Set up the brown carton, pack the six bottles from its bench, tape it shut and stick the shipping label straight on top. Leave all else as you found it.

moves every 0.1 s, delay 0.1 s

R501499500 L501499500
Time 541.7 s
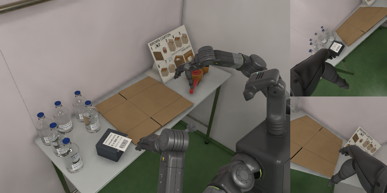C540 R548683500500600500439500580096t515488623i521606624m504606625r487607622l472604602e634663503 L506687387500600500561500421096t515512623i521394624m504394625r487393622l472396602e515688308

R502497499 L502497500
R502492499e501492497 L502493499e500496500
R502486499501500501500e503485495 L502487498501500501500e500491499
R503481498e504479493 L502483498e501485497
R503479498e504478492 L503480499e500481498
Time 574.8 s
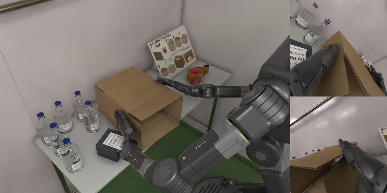C540 R523694487414530458448455573023t555604574i527644597m502642613r481646596l460623585e653689478 L485701455552506585586493449031t555396574i527356596m504345601r483355597l460378585e518660346

R497495497470503513500m500498502r502497504 Lm499502502
R498506498473503511500m499500500r501498502 L503499501501501499500
R499517499477502507500m497502498r500498502 L503499501502501498500m500503503
R497521496482501503500m494502498r499496504 L507499504502501497500r500501501
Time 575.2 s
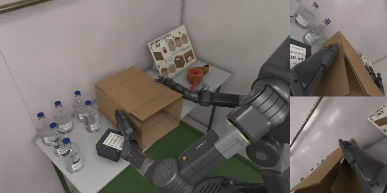C540 R521691486410502457458472586024t555604574i527644597m512643612r484646596l460623585e649691467 L485701455552505585585493449031t555396574i527356596m504345600r483355597l460378585e518660346

R495520492488500500500m488502499r498495505 L512500506m500503504r500501502
R494518489491500498500i498499501m484502499r497496503 L515500508i499501501m500503504r500501502
R494517488m481502499r496495505 L515500509m500505506l500501501
R496516490m479502499r495494506 L514500508501503499500m500507509r499505506l500501501
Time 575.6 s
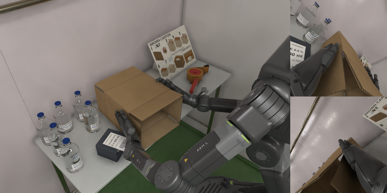C540 R519693484408495460463475589028t555604574i530644596m519651603r486649592l460624584e644692458 L487701455549504587587492451034t555396574i527352592m504342595r483351592l460376583e520661345

Rm477502499r495493507 Li499505506r499506508l500501501
R498514494m476500501r494494506 Lr499507508l500501502
Rm476496505r494494506l500499501 Lt500500501i499506507m500509511r499508509
R496506495m483494505r493494505 L511499508m500509511r499508509
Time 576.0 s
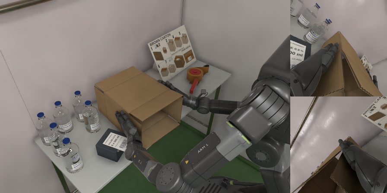C540 R519695483408496461463477590032t555604574i530644596m498659594r486649593l460624584e644692456 L488701455548504588588492452034t555396574i527353592m504342596r482352593l460376584e521662344

R497498498491494497500m489493506r492495505l500499501 L513492509500505497500i499506507m500510511l500502503
R498487502490492495500m494493508r493495504l500498502 L516482511497503494500t501500500i499506507m500510512r500508509
R499470508489490493500i495498502m498493508r495494505 L520468513495501491500i500507507m501511512r500509510
R500454511487489493500i496498502m502489514 L523457515493499490500i501507507m502512513r501509510l501503503
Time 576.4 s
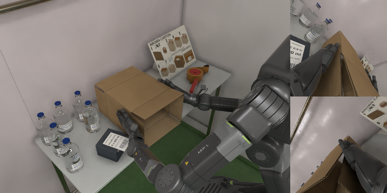C540 R520692485409498460460484590032t555604574i528644596m491659593r479650590l458625582e646692460 L489697456546506589588486455032t556396574i525355594m503344598r481353595l460377586e520660342

R500446513486488492500m504491512r499492508 L525450517491499488500t501500500i501507508r502508509l501500500
R500447514486488490500m506488516r500492509l503497504e505464593 L525448519491499487500t500501500i501508509m502512511l500499498
R499448517485488488500m506490513r500492510 L525446523490499484500i502507508m502512512r502507507
R499451521483488485500m507489514r501492510 L525447527488500482500t495498500i502507508m503512511r502506506
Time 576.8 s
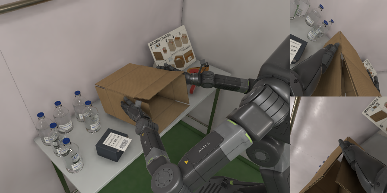C540 R521668496413505451452508587031t555604574i527643597m493657596r479648591l460625582e651680497 L495676462537514592587461471031t558398574i526357597m503347602r481357599l460378586e514647336

R498454523481489483500m508488515r501492510l502497505 L523449530487501480500t497498500l500499499
R497459524480490482500m508487515r501491510l501496505 L521454532487503479500t494497500r502505504
R494465521480492482500m508486515r500491510l501495505 L516459531487504478500t499500500i501506506m502510510r501504503
R490469517480494481500m509486515r499491510l500497504 L511463530487505478500t499500500
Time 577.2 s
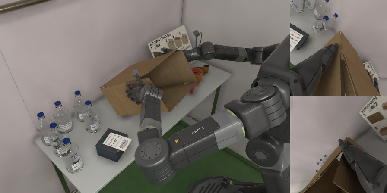C540 R521653509419516444454541579029t555604574i526643597m497655600r483646595l462623585e648652524 L498659471536524590573433488028t553395574i527357597m505347602r483358600l460377585e503630347

R485476510479495481500m509486515r499491510l499496504 L502470526487506477500t502501500r501502503
R481483504479497482500i500500501m506486514r498490511l498496504e465467509 L495477523487508477500
R478492502479498482500i501501500m507486513r497491510 L489484522488508477500t502501500
R476499502478500482500i502500499m507488512r496491510l497497503 L488490524489509477500r500503503
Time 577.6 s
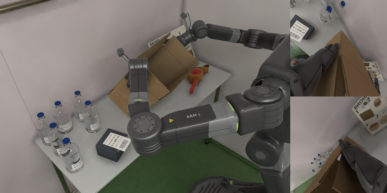C540 R516647518423526441473570566029t555604574i525644597m501652603r485644598l462622587e636636530 L494651478546532583550413506030t555396574i527356596m505347602r483357599l460377585e498622363

R478507500479500484500i502501498m508488511r495492508l497498502 L490499523490508479500m501511511r500502502
R480512499481500487500m508488511r495493508 L493505521492507482500t499500500m500511511
R482516498483500491500i501502497m508488511r494492508 L496510519495506485500t502500500
R484519497484501493500i500502497r494493507l498498502 L498513517496506486500i501507508r500502502
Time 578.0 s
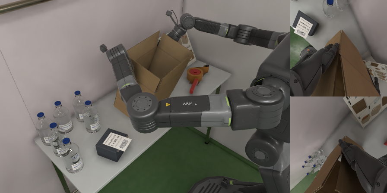C540 R509653523428531439494586551028t555604574i527642599m504653603r485645598l460622586e623632527 L487654484558534574529407521030t555396574i527356596m505346601r483356599l460377585e499621381

R486519495486499494500r493493507l498498502 L500514516497503488500t501500500
R487517493487495494500 L501514517498498489500i501508509r500501501
R491511487489486497500i500501498m503489510 L502509518501489491500t499500501e504504515
R495504480491477500500i500502497r494493507l499498501 L502504519504479494500r499500500
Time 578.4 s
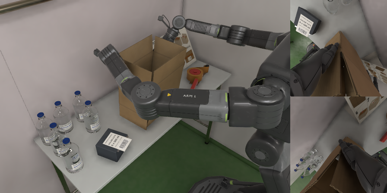C540 R507661525437534430503591541028t555604574i526642599m507653603r481645597l459622586e612630522 L483661488558535574517407531030t556396574i527355595m504346601r483356599l460377585e501621392

R498498476493472503500i500502497m502489510 L502498518506474496500i500509509
R501496475494471504500i500502496r497493507l500499501 L503496517507473497500t501501501m500512512
R500496479494480504500i500503496r498493507 L505496515507481497500
R498497485494491504500i500502496r499493507l501499502 L507497510i497509510m497512512
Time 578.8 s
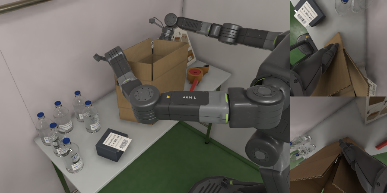C540 R510661520465533413492592538028t555604574i526641600m504653602r475645596l458622585e600624515 L479661492529535589507406534030t557397575i530356596m508347602r482356599l460377585e500621386

R497500496494505504500i500500499m504489511r502492508l502499502 L508499501505506496500t499500500i496509509r500499499
R498502509496518504500m503490509r502494506l501501499 L506502490504518496500t499499499i496505505m495509508
R503502518497523503500i500500499r503496503 L501503481503523497500i497502502m496505504
R508502523497522503500i501504495m501494505r503498502 L496503476502522498500
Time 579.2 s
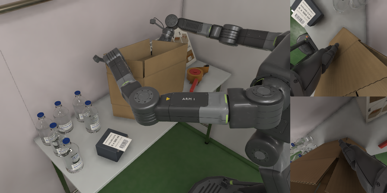C540 R508662523449530420496593537022t555604574i526639602m508643611r477638604l460622586e607629520 L481662489547531583510405530021t556396574i526364604m503357612r482355598l460377585e500623387

R511501521498515502500m500497503r505503497e523508512 L492501478502515499500t499500500i500495495m499500500
R511500515499507501500m498504497r504507494e513501508 L492500483501507500500t499500500i501494493m500499499
R507499508m498507494 L495499489i501494494m501497498
Rm497509492r501504496 Lm502491492
